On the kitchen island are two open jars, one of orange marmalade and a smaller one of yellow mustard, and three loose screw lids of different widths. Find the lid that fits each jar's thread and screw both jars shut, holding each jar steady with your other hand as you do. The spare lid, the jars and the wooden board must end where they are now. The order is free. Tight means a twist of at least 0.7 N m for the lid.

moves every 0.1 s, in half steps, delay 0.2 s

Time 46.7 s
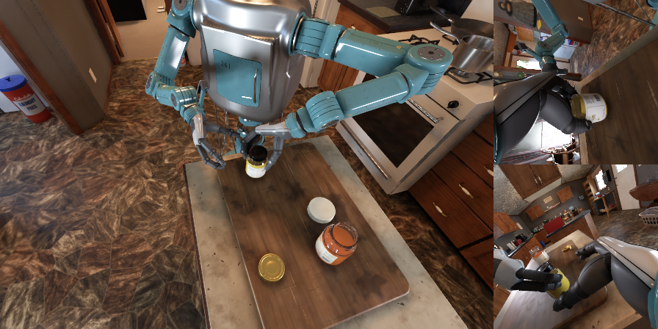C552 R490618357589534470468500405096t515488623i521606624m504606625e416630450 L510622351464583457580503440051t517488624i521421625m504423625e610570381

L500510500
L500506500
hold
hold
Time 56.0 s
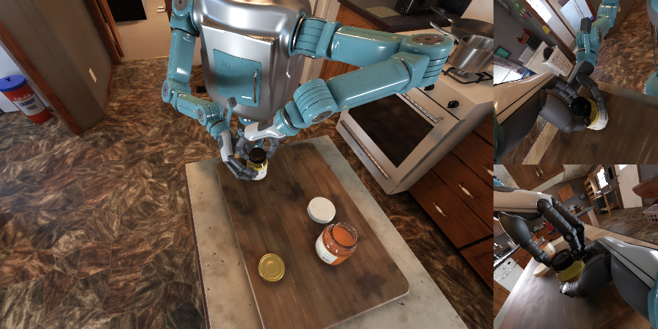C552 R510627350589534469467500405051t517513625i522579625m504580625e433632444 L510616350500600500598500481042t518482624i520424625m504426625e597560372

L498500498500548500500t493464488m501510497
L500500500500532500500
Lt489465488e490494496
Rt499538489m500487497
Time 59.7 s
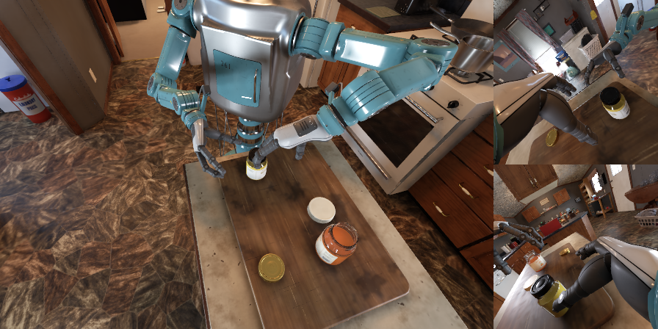C552 R491618350588534466464500407096t515487623i521606624m504606625e419628444 L521602336482598507595515529096t515509624i521397625m504397625e609566381

R476490458498512500500 L529496468507464505500
R484494473500508500500 L527496468507464505500
R494498487 L527494468505464505500
L527494468505464505500
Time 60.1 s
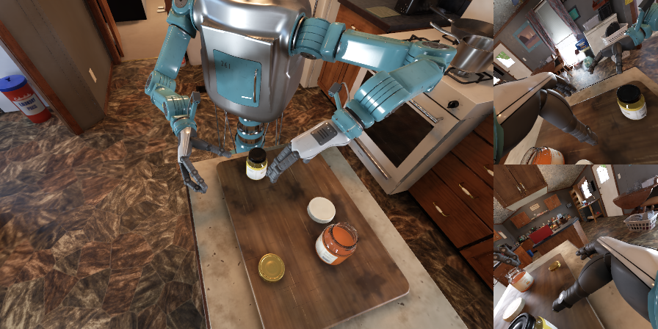C552 R482615335583534456453500412096t515487623i521606624m504607625e421623438 L528601328475597506581517557096t515509624i521397625m504397625e613569385

L529496468505464505500
L529496470505464505500
L527496470505464505500
L527496468505464505500
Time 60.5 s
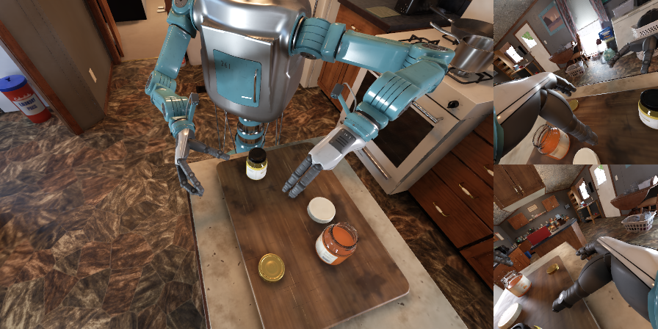C552 R481614333582534455452500412096t515487623i521606624m504607625e422622437 L533600321471596503564517575096t515509624i521397625m504397625e614571387

L527496468505464505500
L527496470505464505500
L527496470505464505500
L527496470505464507500
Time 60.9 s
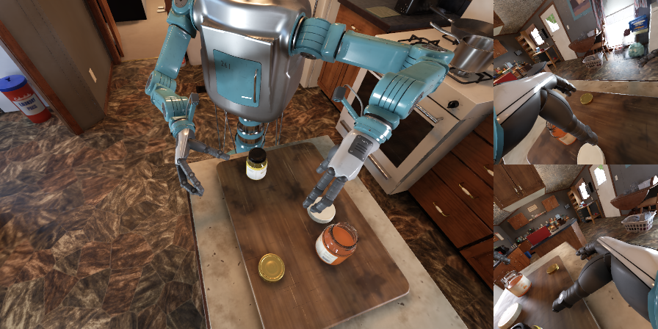C552 R481614333582534455452500412096t515487623i521606624m504607625e422622437 L540599314466594498538515591096t515509624i521397625m504397625e615571388

L527496468505464505500
L527496468505462505500
L527494470505464505500
L527494470505464505500
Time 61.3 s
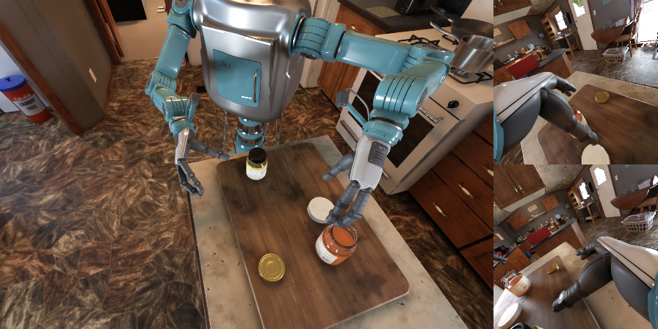C552 R481614333582534455452500412096t515487623i521606624m504607625e422622437 L546598307463593493511512599096t515509624i521397625m504397625e615571387

L527496470505464505500
L522498473505464505500e487482490
L520502477505464505500e486480488
L517506480505464505500e488484488
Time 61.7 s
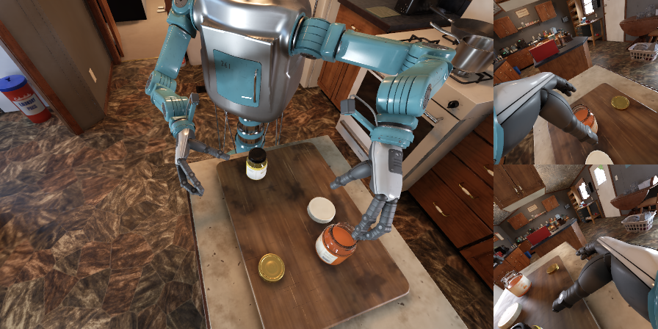C552 R481614333582534455452500412096t515487623i521606624m504607625e422622437 L551597300462592487483508598096t515509624i521397625m504397625e613569385

L515512482505468505500
L512516486503472505500
L507518493504480503500
L502514498502486502500
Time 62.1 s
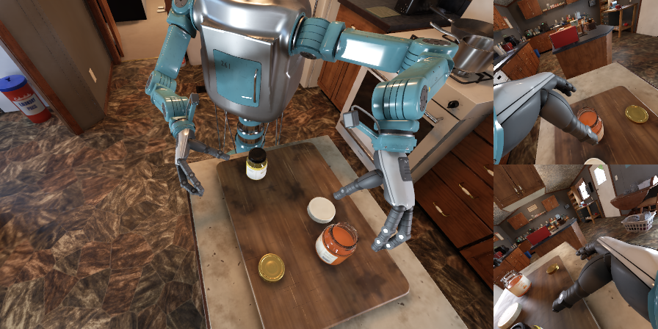C552 R481614333582534455452500412096t515487623i521606624m504607625e422622438 L555598295463591481461503592096t515509624i521397625m504397625e610566383

L500508500
hold
hold
hold
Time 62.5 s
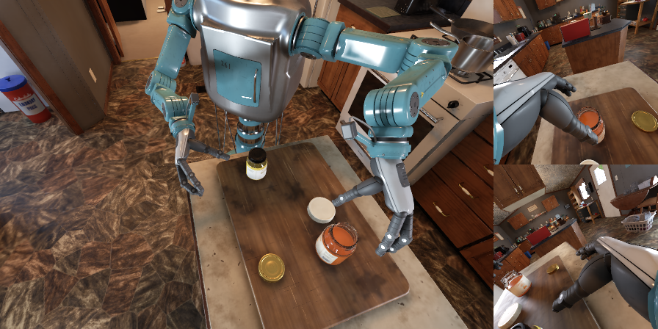C552 R481614333582534455452500412096t515487623i521606624m504607625e422622438 L556601294464590478448500586096t515509624i521397625m504397625e609565381

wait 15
L496518499
L494538499
L492552499
L492558497
